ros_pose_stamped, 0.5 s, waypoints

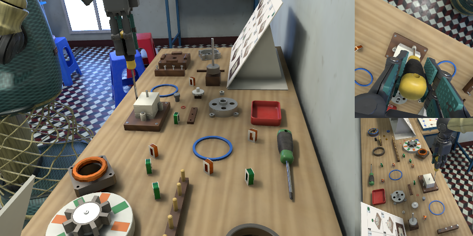R 534 -576 209, 2 -2 -100, 19 98 -1, 31. Camera 562 -1341 423, 10 86 -51, 98 -16 -8
pose: {position: {x: 0.5336, y: -0.5758, z: 0.2094}, orientation: {x: 0.097, y: 0.995, z: -0.008, w: 0.009}}
gripper: {position: 0.0306}

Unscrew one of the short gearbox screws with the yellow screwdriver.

pose: {position: {x: 0.5344, y: -0.5800, z: 0.2072}, orientation: {x: -0.457, y: 0.890, z: 0.004, w: 0.011}}
gripper: {position: 0.0213}
